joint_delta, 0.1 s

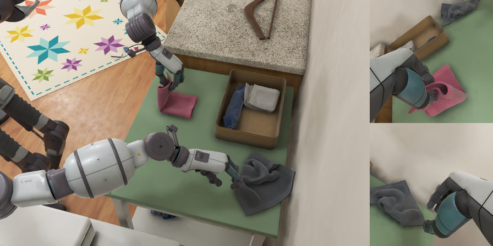R joints 95 45 -70 86 23 -46 59, 983 -252 113, 44 0 -90, 90 1 44, 30, tips 21 33 153, 30 83 155, 6 83 155. L joints 115 50 -94 119 52 -74 73, 698 132 106, -7 0 -100, -100 4 7, 0, tips 22 -48 152, 30 -69 154, 6 -66 154. Torso joints 406. Camera 1004 -855 1079, -16 63 -76, 97 23 -1

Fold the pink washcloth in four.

R500500500500500500500501t500500500i500499500m500500500 L498482504456532506469500t501481493i499512495m500506497
